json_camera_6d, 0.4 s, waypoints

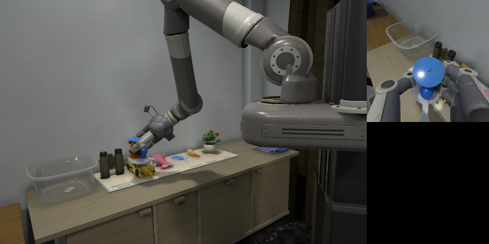R -189 100 1034, -77 61 19, 11 -17 98, 31, tips 0 -28 175, 30 20 177, 0 26 179, -30 21 177. Base. Camera 421, -4 -98 -17
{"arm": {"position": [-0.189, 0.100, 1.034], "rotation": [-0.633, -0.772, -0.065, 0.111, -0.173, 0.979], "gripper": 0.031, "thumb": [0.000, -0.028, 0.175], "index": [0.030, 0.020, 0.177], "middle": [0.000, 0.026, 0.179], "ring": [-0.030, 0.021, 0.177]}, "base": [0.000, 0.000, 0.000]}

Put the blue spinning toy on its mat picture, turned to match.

{"arm": {"position": [-0.143, 0.079, 1.108], "rotation": [-0.587, -0.802, 0.113, 0.409, -0.174, 0.896], "gripper": 0.017, "thumb": [0.000, -0.011, 0.170], "index": [0.030, 0.017, 0.176], "middle": [0.000, 0.011, 0.174], "ring": [-0.030, 0.015, 0.175]}, "base": [0.000, 0.000, 0.000]}
